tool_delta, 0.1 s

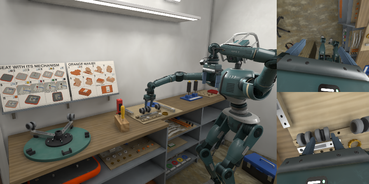R 99 531 1525, -10 98 16, 81 -1 59, 53. L 440 206 1013, 0 100 0, -26 0 97, 110. Base. Camera 1408, 0 25 97, 100 -1 0

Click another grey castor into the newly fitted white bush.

R496500521500500500500 L500500500 B500500500
